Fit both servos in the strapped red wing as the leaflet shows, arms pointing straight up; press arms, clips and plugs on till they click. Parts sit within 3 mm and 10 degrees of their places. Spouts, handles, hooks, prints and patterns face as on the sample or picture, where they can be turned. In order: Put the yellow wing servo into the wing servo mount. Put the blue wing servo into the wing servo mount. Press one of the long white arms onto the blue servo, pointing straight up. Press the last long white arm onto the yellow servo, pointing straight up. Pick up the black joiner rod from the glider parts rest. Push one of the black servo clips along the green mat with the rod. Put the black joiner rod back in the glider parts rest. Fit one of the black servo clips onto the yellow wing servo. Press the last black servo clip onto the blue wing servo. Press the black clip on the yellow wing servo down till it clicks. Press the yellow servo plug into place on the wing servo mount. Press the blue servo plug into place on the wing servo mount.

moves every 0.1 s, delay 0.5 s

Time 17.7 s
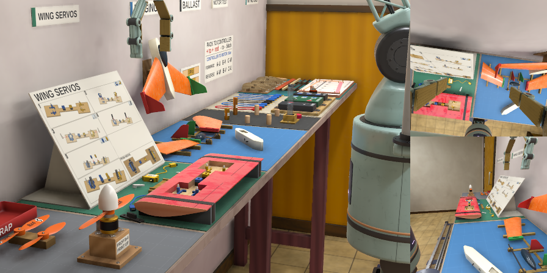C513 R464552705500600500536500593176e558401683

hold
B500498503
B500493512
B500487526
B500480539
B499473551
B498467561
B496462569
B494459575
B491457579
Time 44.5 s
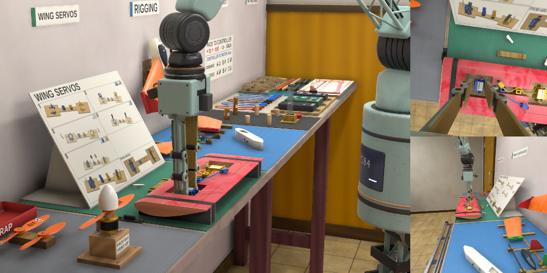C513 R489613605500600499537501593038e549435645

hold
hold
hold
hold
hold
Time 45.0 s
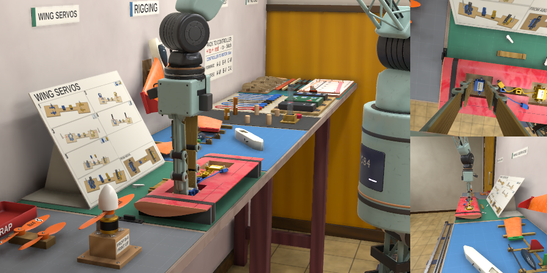C513 R489613605500600499537501593038e549435645

hold
hold
R499497500500501500503
R498492502
R493486508500503500500
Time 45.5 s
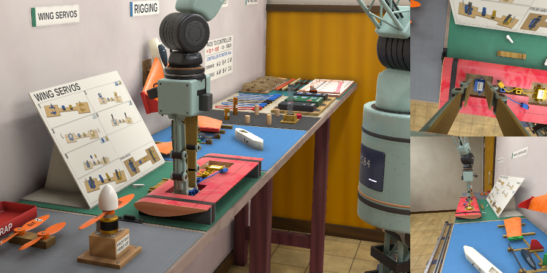C513 R489613605500600499537501593038e549435645

R487483515500506500500
R478483525500509500500
R470485534500512500500
R464491541501514500500
R460498544501514500500
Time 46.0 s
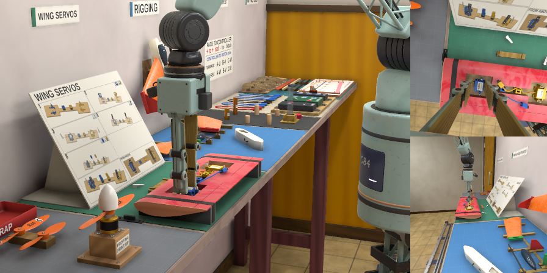C513 R489612605500600499538501593040e549434646

R462509542501514500500
R465517538501514501500
R474524530501512501500
R482525521501509501500
R491521511501506501500
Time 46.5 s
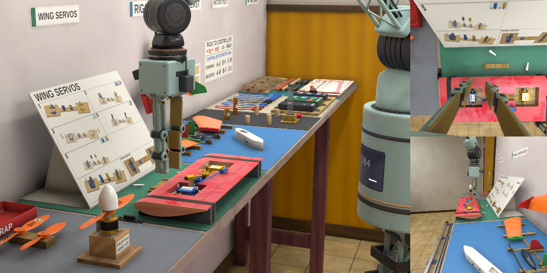C513 R477604619500600499553501585041e546431656

R496516504501503502500
R499508500501501502500
hold
hold
R501500500
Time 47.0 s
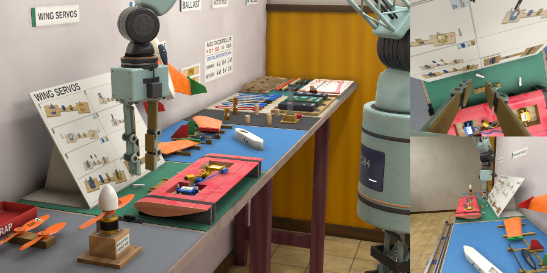C513 R462612636501600499570500571041e533440666

hold
R500502500
R500504500500501500500
R501507500
R501509500
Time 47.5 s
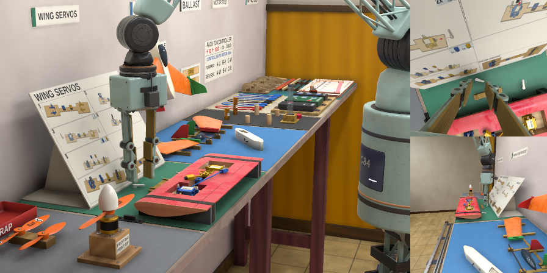C513 R460616637500600500572500569041e531442665

R501510500
R500509500
R500506500
R500504500
hold
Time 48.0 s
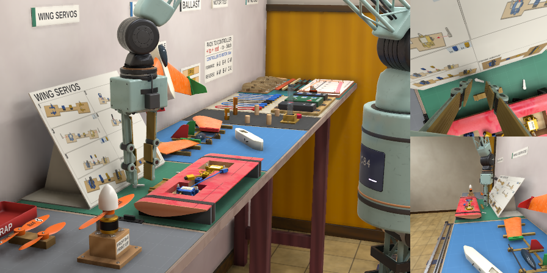C513 R461618637500600500573500569041e531443665

hold
R500500500500500500489
hold
hold
hold
